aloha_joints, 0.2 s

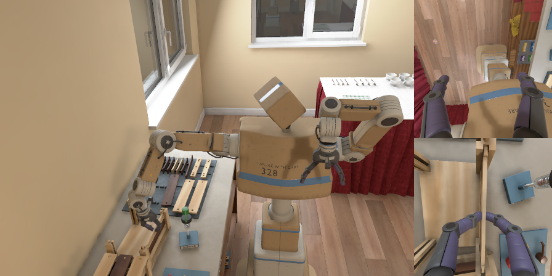R joints -47 132 -13 85 -34 43 30, 262 -577 124, -24 11 -96, 10 99 8, 0, tips 0 -8 145, 0 9 146. L joints 152 16 -94 108 -84 60 -87, 251 132 439, 0 0 -100, 0 -100 0, 126, tips 0 75 146, 0 -74 147. Torso joints 533. Base. Camera 1357 -79 1271, -85 -17 -50, -16 98 -6
[2.647, 0.288, -1.635, 1.886, -1.462, 1.041, -1.516, 1.00, 0.000, 0.075, 0.146, 0.000, -0.074, 0.147, -0.821, 2.305, -0.221, 1.487, -0.594, 0.754, 0.521, 0.00, 0.000, -0.008, 0.145, 0.000, 0.009, 0.146, 0.533, 0.000, 0.000, 0.000]

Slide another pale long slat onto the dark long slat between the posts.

[2.648, 0.287, -1.636, 1.884, -1.462, 1.041, -1.517, 1.00, 0.000, 0.075, 0.146, 0.000, -0.074, 0.147, -0.821, 2.304, -0.220, 1.490, -0.593, 0.751, 0.522, 0.00, 0.000, -0.009, 0.145, 0.000, 0.010, 0.146, 0.533, 0.000, 0.000, 0.000]
